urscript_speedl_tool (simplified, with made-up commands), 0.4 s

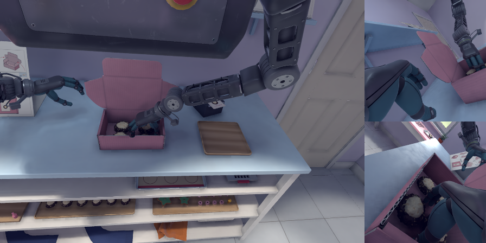R -81 606 621, -4 98 17, -99 -1 -13, 80, tips 15 -1 124, 23 93 125, 6 95 125, -10 40 66. L -371 501 680, 54 76 35, -64 65 -41, 52, tips 14 -13 125, 21 -80 125, 4 -80 126, -13 -81 122. Base. Camera 624, 8 64 76, 99 -13 0

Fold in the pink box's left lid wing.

right: speedl(in_tool([0.000, 0.000, 0.000, 0.00, 0.00, 0.00]), a=5)
right: rq_move(36)
right: set_thumb([0.000, 0.000, 0.000])
right: set_index([0.001, 0.005, 0.002])
right: set_middle([0.000, 0.000, 0.000])
right: set_ring([0.000, 0.000, 0.000])
left: speedl(in_tool([-0.004, -0.037, 0.036, 0.00, 0.00, 0.00]), a=5)
left: rq_move(116)
left: set_thumb([0.000, 0.000, 0.000])
left: set_index([0.000, 0.000, 0.000])
left: set_middle([0.000, 0.000, 0.000])
left: set_ring([0.000, 0.000, 0.000])
set_base([0.000, 0.000, 0.000])
